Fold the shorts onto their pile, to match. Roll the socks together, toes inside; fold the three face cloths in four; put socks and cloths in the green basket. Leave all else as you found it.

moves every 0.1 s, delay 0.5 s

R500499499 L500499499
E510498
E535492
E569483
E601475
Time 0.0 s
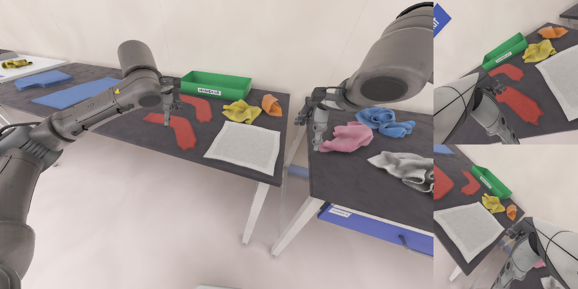C542 R561576337500600500509500600104t509490633i525612635m507613635r489613631e638548283 L458585376499600500491500400103t509510633i525388635m506387635r489387631e384573315 E505542

E622471
E625470
E609474
E576482
hold
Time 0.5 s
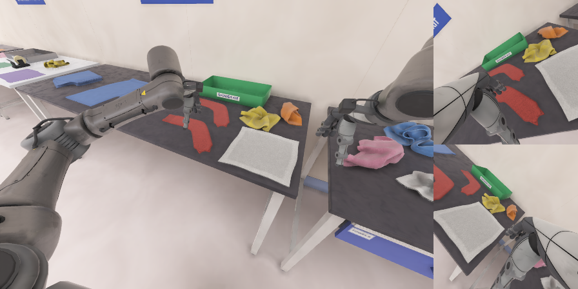C540 R579577326500600500525500597104t509490633i525612635m507613635r489613631e645549259 L483586381499600500475500403103t509510633i525388635m506387635r489387631e400574333 E515540

hold
hold
hold
hold
hold
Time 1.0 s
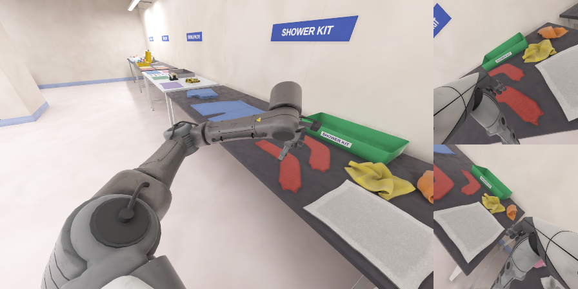C533 R618580271500600500571500571104t509490633i525612635m507613635r489613631e642552180 L564589367499600500429500430103t509510633i525388635m506387635r489387631e467577368 E545532

hold
E491502
E467508
E433516
E399524
E376529
E367531
E376529
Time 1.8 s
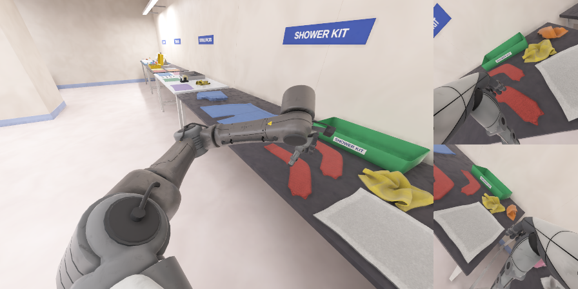C532 R620580265500600500574500568104t509490633i525612635m507613635r489613631e639552173 L570589364499600500426500433103t509510633i525388635m506387635r489387631e474577369 E548532

E400523
E436515
hold
hold
hold
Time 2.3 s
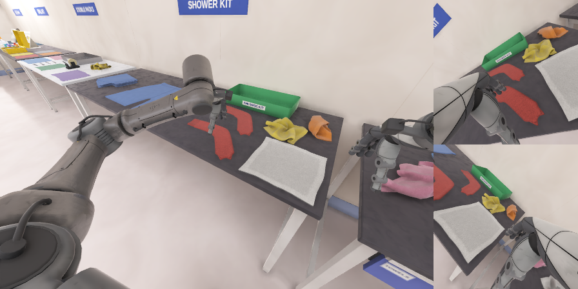C539 R582577323500600500528500596104t509490633i525612635m507613635r489613631e646549255 L488586381499600500472500404103t509510633i525388635m506387635r489387631e403574335 E516539

hold
hold
hold
hold
B501502500
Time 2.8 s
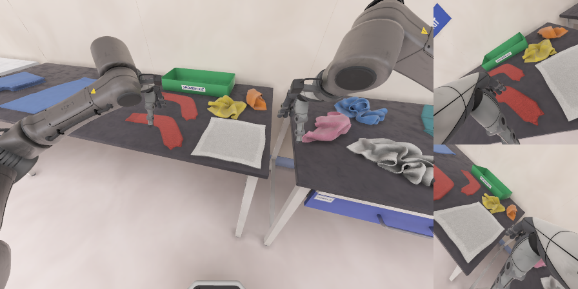C543 R551575343500600500499500600104t509490633i525612635m507613635r489613631e632548295 L444584372499600500500500400103t509510633i525388635m506387635r489387631e376572304 E500543

B502506500
B503510499
B504515499
B505520499
B507525498
B508529498
B509533498
B510537498
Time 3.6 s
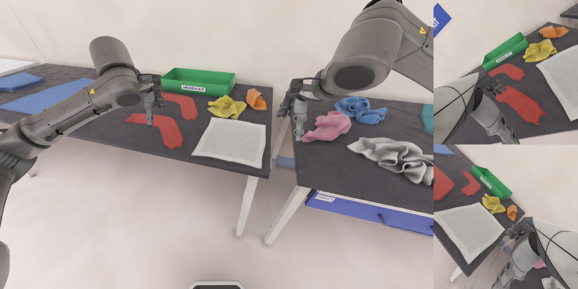C543 R550575343500600500499500600104t509490633i525612635m507613635r489613631e631548296 L444584372499600500500500400103t509510633i525388635m506387635r489387631e375572304 E500543

B512541497
B513545497
B513549497
B514552497
B515555497
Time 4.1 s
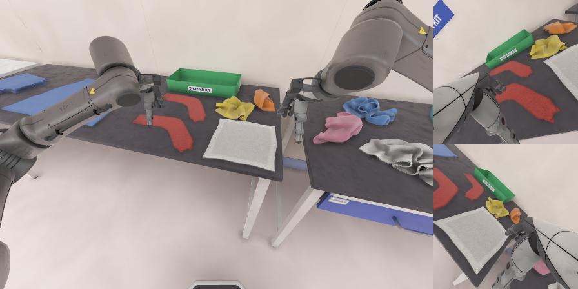C543 R550575343500600500499500600104t509490633i525612635m507613635r489613631e631548296 L444584372499600500500500400103t509510633i525388635m506387635r489387631e375572304 E500543

B517558497
B517562496
B518565496
B519567496
B520568496
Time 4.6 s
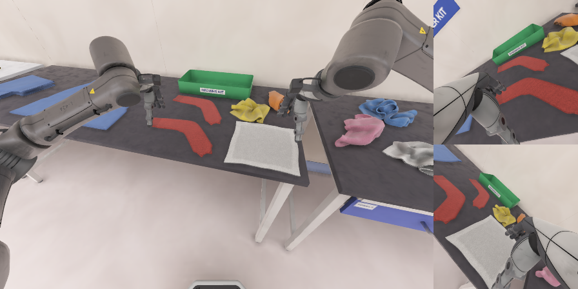C543 R550575343500600500499500600104t509490633i525612635m507613635r489613631e631548296 L444584372499600500500500400103t509510633i525388635m506387635r489387631e375572304 E500543

B520571495
B520573495
B520573495
B521574496
B521575495
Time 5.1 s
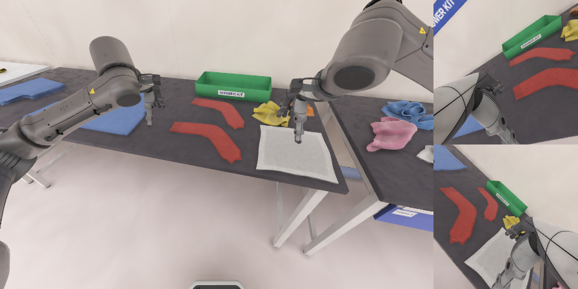C543 R550575343500600500499500600104t509490633i525612635m507613635r489613631e632548296 L444584372499600500500500400103t509510633i525388635m506387635r489387631e376572304 E500543

B521576495
B521576495
B521576496
B522576495
B521575495
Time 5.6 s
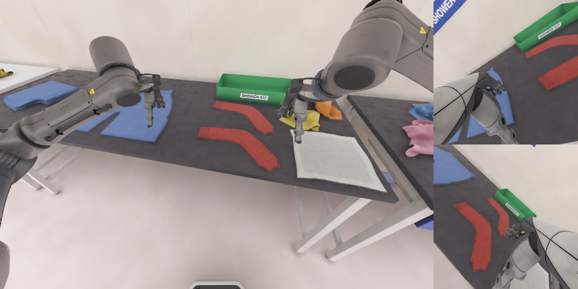C543 R550575343500600500499500600104t509490633i525612635m507613635r489613631e632548296 L444584372499600500500500400103t509510633i525388635m506387635r489387631e376572304 E500543

B521574495
B520573496
B520572496
B519569496
B519567496
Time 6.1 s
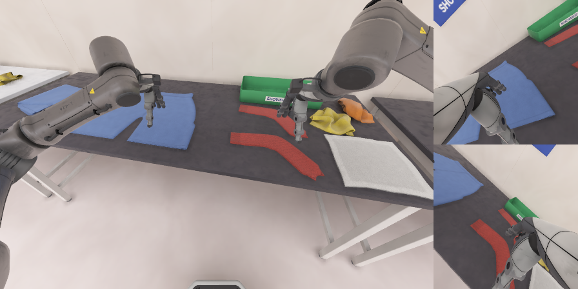C543 R550575343500600500499500600104t509490633i525612635m507613635r489613631e632548296 L444584372499600500500500400103t509510633i525388635m506387635r489387631e376572304 E500543

B518565496
B518562496
B517560496
B516557496
B515553496
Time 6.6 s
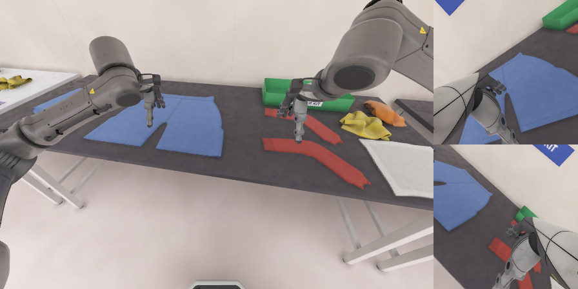C543 R551575343500600500499500600104t509490633i525612635m507613635r489613631e632548296 L444584372500600500500500400103t509510633i525388635m506387635r489387631e376572304 E500543

B514549497
B513546498
B512543498
B510539497
B509534497
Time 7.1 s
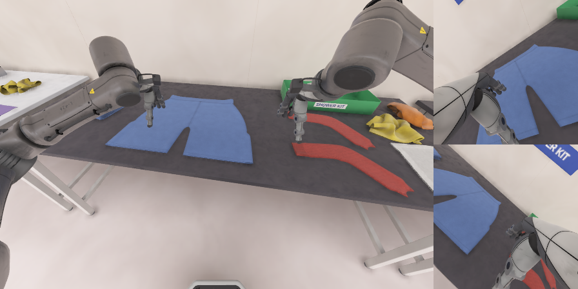C543 R550575343500600500499500600104t509490633i525612635m507613635r489613631e632547296 L444584372500600500500500400103t509510633i525388635m506387635r489387631e376572304 E500543

B508530498
B507525499
B506521499
B505517499
B504512499
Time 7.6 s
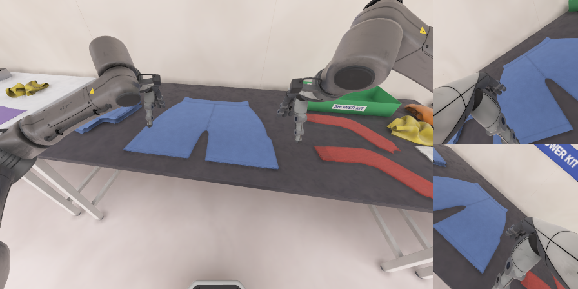C543 R551575343500600500499500600104t509490633i525612635m507613635r489613631e632547296 L444584372500600500500500400103t509510633i525388635m506387635r489387631e376572304 E500543

B502507499
hold
hold
hold
hold
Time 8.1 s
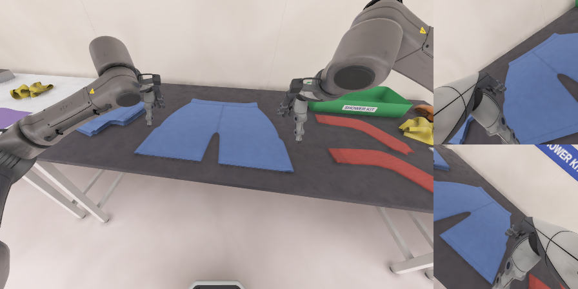C543 R551575343500600500499500600104t509490633i525612635m507613635r489613631e631547296 L444584372500600500500500400103t509510633i525388635m506387635r489387631e375572304 E500543

hold
B500500499
B501503494
B503507484
B505512472
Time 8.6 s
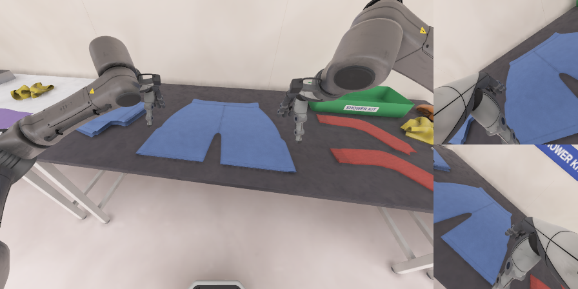C543 R550575343500600500499500600104t509490633i525612635m507613635r489613631e632548296 L444584372499600500500500400103t509510633i525388635m506387635r489387631e375572304 E500543

B507516460
B509520450
B511524442
B512527434
B513530427
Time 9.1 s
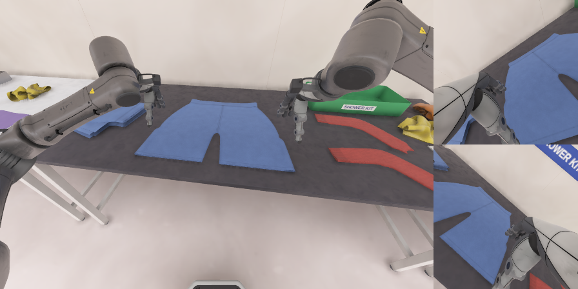C543 R550575343500600500499500600104t509490633i525612635m507613635r489613631e631548296 L444584372499600500500500400103t509510633i525388635m506387635r489387631e375572304 E500543

B514531422
B515533419
B516533418
B516533418
B516532420
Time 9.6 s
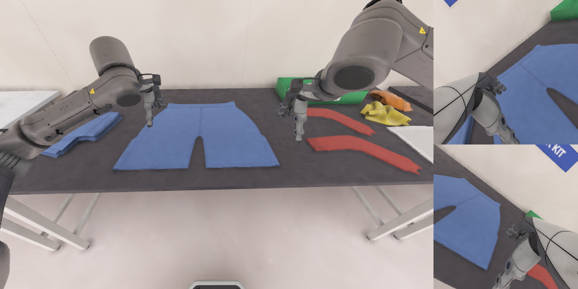C543 R550575343500600500499500600104t509490633i525612635m507613635r489613631e632548296 L444584372499600500500500400103t509510633i525388635m506387635r489387631e376572304 E500543

B514531423
B513529428
B512526435
B511523443
B509520452
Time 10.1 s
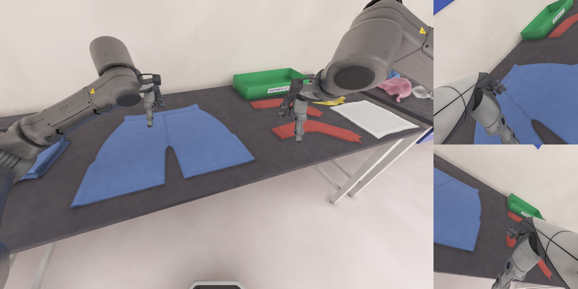C543 R551575343500600500499500600104t509490633i525612635m507613635r489613631e632548296 L444584372499600500500500400103t509510633i525388635m506387635r489387631e376572304 E500543

B506516462
B504511473
B502506485
hold
hold
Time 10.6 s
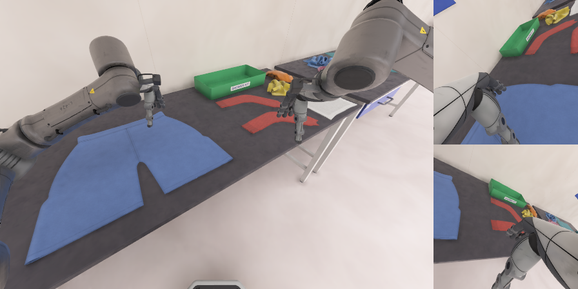C543 R550575343500600500499500600104t509490633i525612635m507613635r489613631e632548294 L444584372499600500500500400103t509510633i525388635m506387635r489387631e376572307 E500543

hold
E507501
E529504
E557508
E576511
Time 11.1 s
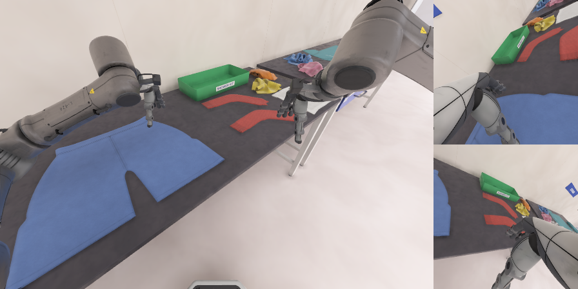C543 R550575343500600500499500600104t509490633i525612635m507613635r489613631e632547296 L444584372499600500500500400103t509510633i525388635m506387635r489387631e376572304 E500543

E573510
E550507
hold
hold
hold
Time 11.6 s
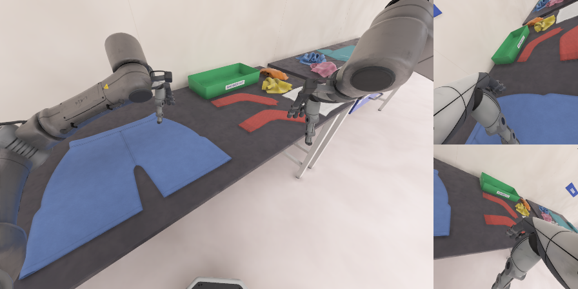C544 R561575338500600500508500600104t509490633i525612635m507613635r489613631e638547283 L458584376499600500491500400103t509510633i525388635m506387635r489387631e383572315 E505544

hold
hold
hold
L496502508500504500500t500498501i500502501m500502500r500502500
L492506518500509500500t501495501i500505501m500506500r500506500
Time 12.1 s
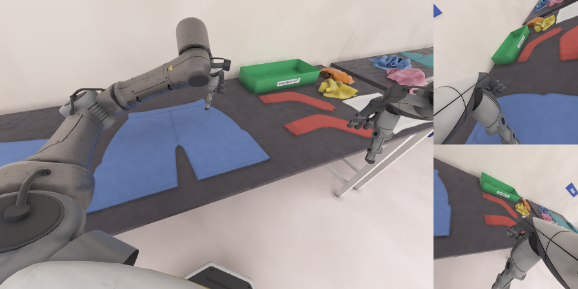C546 R587574319500600500533500594104t509490633i525612635m507613635r489613631e648546247 L497583382499600500466500406103t509510633i525388635m506387635r489387631e409571342 E520546

L487510527500514500500t501492501i500509501m500509500r500509500
L484511533500517499500t502490500i500508499m500510500r500510500
L483512536501518499500t502490500m500511500r500510500
L484512536501518499500t502491500m500511500r500511500
L484513536501518500500t501491500i500503499m500511500r500511500
L484512536501518500500t502490500i500507500m500511500r500511500
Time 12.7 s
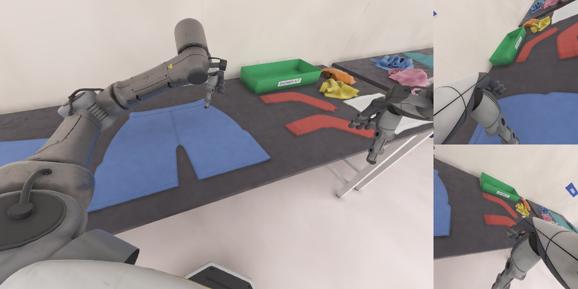C546 R587574319500600500534500594104t509490633i525612635m507613635r489613631e648546246 L496585387499600500458499409098t509506634i525393637m506391635r489391631e408571341 E520546

L484512536501518499500t502490500i500510500m500511500r500511500
L484512536500518499500t502490500i500511500m500505500r500505500
L484513536500518500500t500497500i500511500m500505500r500505500
L485512536501518500500t500498500i500505500
L486511533501517500500t500498500i500505500
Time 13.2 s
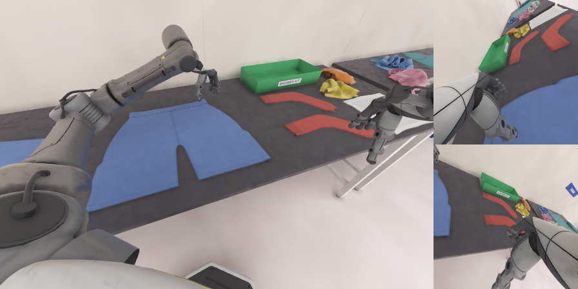C546 R588574319500600500534500594104t509490633i525612635m507613635r489613631e648546246 L488591404499600499433499425074t511493634i525400635m506406635r489406631e404572339 E520546

L487509529501515500500t500496500i500502500
L490507522501511500500t501485498i500508499m500504499
L493505515502508500500t500499500i500501500m501500500
L496502507m500499500
L498499502501502501500
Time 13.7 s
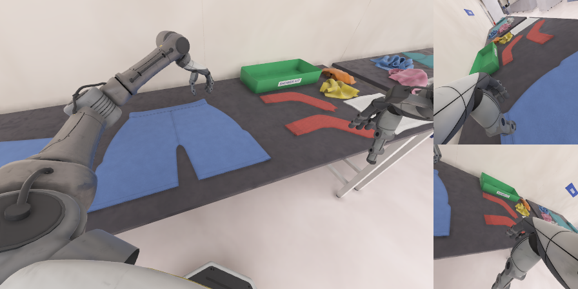C546 R587574319500600500534500594104t509490633i525612635m507613635r489613631e648546246 L480599425500600499411500454050t513483634i525415635m506418635r489417631e411570342 E520546

Li500499500
L500499498
hold
R498500499500500501500
R494502498499498503500
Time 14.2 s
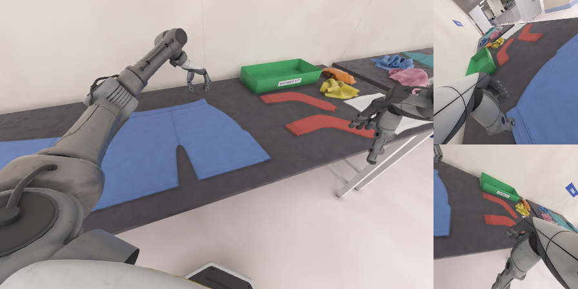C546 R587574318500600500534500594104t509490633i525612635m507613635r489613631e648546246 L476602434500600500405500469043t514478634i525419635m507419635r489417631e424566347 E520546

R489505497497497505500e499505504
R482508496496495508500e499503503
R476509494495494511500e499506504
R470509492493492515500e499508504
R464509490492492518500e500510504
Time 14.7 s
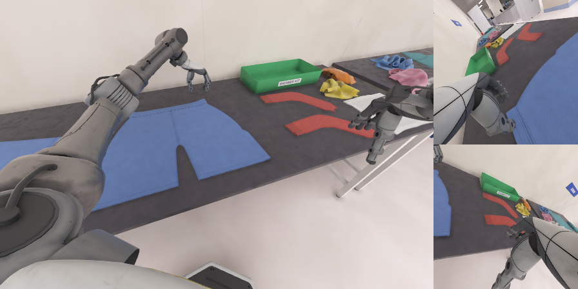C546 R587574318499600500534501594104t509490633i525612635m507613635r489613631e648546246 L476602434500600500405500469045t514480634i525418635m506418635r489417631e424566347 E520546

R459509488490492522500e499513505
R455504488489492526500e498515507
R452498488488493530500e498516506
R451491488487495533500e496517508
R451484491485498536500e497521507
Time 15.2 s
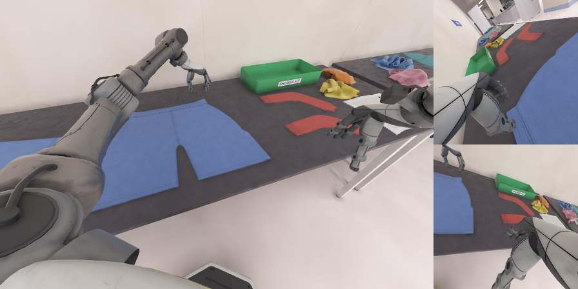C546 R576579316484598491523513596104t509490633i525612635m507613635r489613631e647549247 L476602434500600500405500469045t514480634i525418635m506418635r489417631e424566347 E520546

R455475497483501539500e497521506
R461468506481505541500e497521505
R470464517479509542500e495524507
R481464531477514543500e494526507
R494468546474519543500e494527505
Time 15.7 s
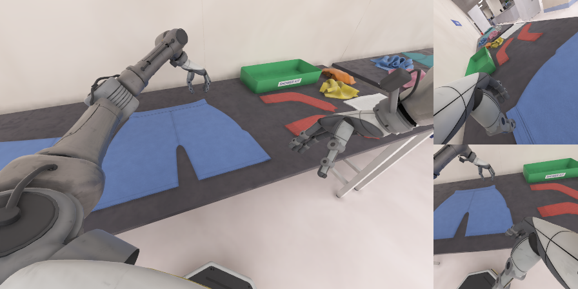C546 R549577308441573465496540592104t509490633i525612635m507613635r489613631e646555251 L476602434500600500405500469045t514480634i525418635m506418635r489417631e424565347 E520546

R507478561470524541500e493528505
R520492572466527538500e493528504
R530505575463529536500e493526503
R536510570460527534500e494521502
R537507558457523535500e496514501
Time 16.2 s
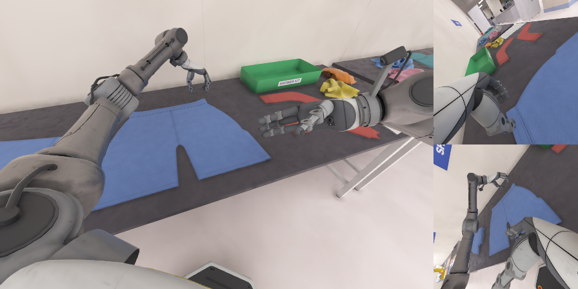C546 R531558317407501463471559575104t509490633i525612635m507613635r489613631e644564254 L476602434500600500405500469045t514480634i525418635m506418635r489417631e424565347 E520546

R535499544456517536500e498506501
R529496533456512537500e499502501
R523500525455508538500e499500502
R516509518454506537500
R510518513454504534500
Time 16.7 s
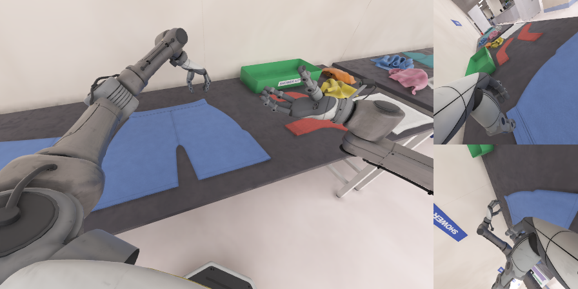C546 R542553352420442519458575551104t509490633i525612635m506613635r489613631e641576256 L476602434500600500405500469045t514480634i525418635m506418635r489417631e424566347 E520546

R503525511454504529500e498494507
R498530511454505522500e495492513
R491535511454505514500e491490521
R488537509454504507500e487484529
R485535503456503503500e483483533
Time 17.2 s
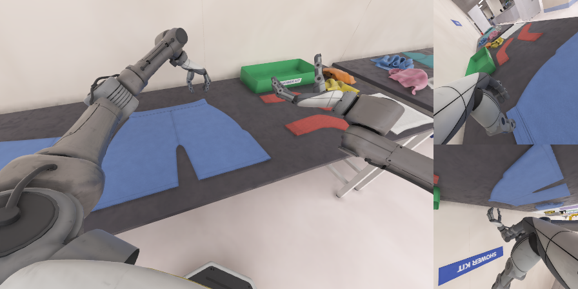C546 R559556373472453584415552501104t509490633i525612635m506613635r489613631e640577257 L476602434500600500405500469045t514480634i525418635m506418635r489417631e424566347 E520546

R482532495457502501500e480485534
R480528487459502500500e478489533
R478523481461501499500e476493532
R479517477464500498500e475496530
R480512474466500497500e475498527
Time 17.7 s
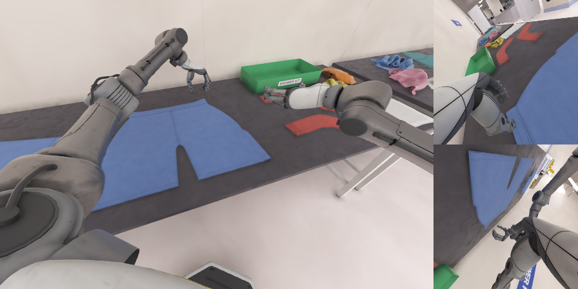C546 R556577380486524596403517482104t509490633i525612635m506613635r489613631e637573264 L476602434500600500405500469045t514480634i525418635m506418635r489417631e424566347 E520546

R482508472469499497500e476496525
R484502472472498496500e477494523
R488500473475497495500e479497519
R490497475479497495500e480499517
R492496478482497495500e483497514
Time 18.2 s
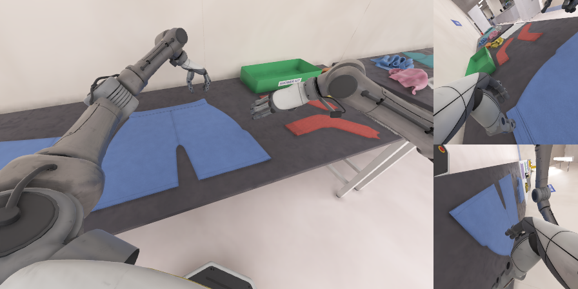C546 R546592370489580559403503477104t509490633i525612635m506613635r489613631e627568279 L476602434500600500405500469045t514480634i525418635m506418635r489417631e424565347 E520546

R494495481485497496500e485497512
R496495485488498496500e487498510
R497496488492498497500e490500507
R498497491494498498500
R500498495497499499500
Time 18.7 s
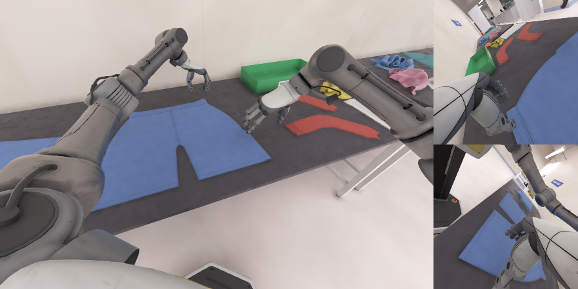C546 R539594355494598518404500472104t509490633i525612635m506613635r489613631e617567289 L476602434500600500405500469045t514480634i525418635m506418635r489417631e424565347 E520546

hold
hold
hold
hold
R500498498
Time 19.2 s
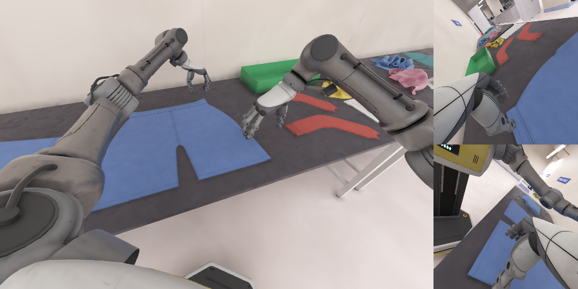C546 R537593348499600501405500468104t509490633i525612635m506613635r489613631e612565293 L476602434500600500405500469045t514480634i525418635m506418635r489417631e424566347 E520546

R501498497
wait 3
R501503498t500502501i500498501m500498500r500498500 L500501500
R501508497t501506501i500494501m500494500r500494500 L501503501
R502514497t501509501i500491501m500491500r500491500 L501506503
R502517496t502510500i500492499m500489500r500489500 L501507503500499500500
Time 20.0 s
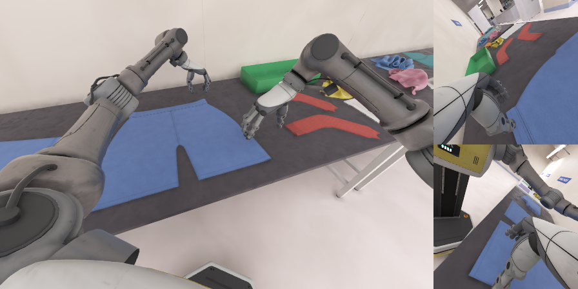C546 R538592347500600500405500468104t509490633i525612635m506613635r489613631e612565293 L476602434500600500405500469045t514480634i525418635m506418635r489417631e424566347 E520546

R502518496t502510500m500489500r500489500 L501508503
R502517496t502509500m500489500r500489500 L501509503
R502518497t502509500i500498499m500489500r500489500 L501509502
R502518497t502510500i500493500m500489500r500489500 L500510501
R501517498t502510500i500490500m500489500r500489500 L500510500
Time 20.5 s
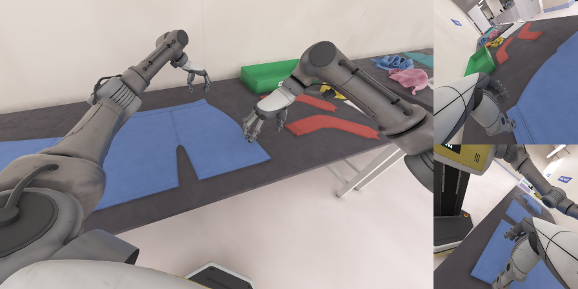C546 R538596347500600500405500468093t510496634i525603637m506607635r489607631e612567292 L476604435500600500405500469045t514480634i525418635m506418635r489417631e426566347 E520546

R500517498t502509500i500489500m500495500r500495500 L501510499
R500518498t500503500i500489500m500495500r500496500 L501511498
R501518498t500502500i500495500r500498500 L500511497
R501516499t500502500i500495500 L500510498
R500514499t500504500i500498500 L500509498
